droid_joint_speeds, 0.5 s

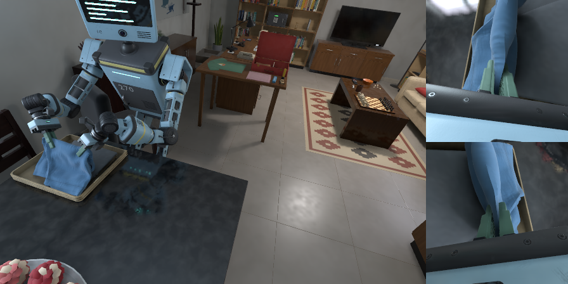R joints 63 18 -20 101 -127 90 -62, 586 -119 924, 36 57 -74, 90 -2 43, 8. L joints 67 10 -29 98 -133 86 -56, 584 26 923, 35 -58 -74, -90 1 -43, 9. Torso joints 411. Base. Camera 1147 748 1610, -78 -18 -60, -29 95 10

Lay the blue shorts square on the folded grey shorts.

[-0.22, 0.04, 0.02, 0.18, -0.03, -0.02, 0.02, 0.94, -0.18, 0.05, -0.04, 0.17, -0.04, -0.03, 0.07, 0.95, 0.000, 0.000, 0.000, 0.000]
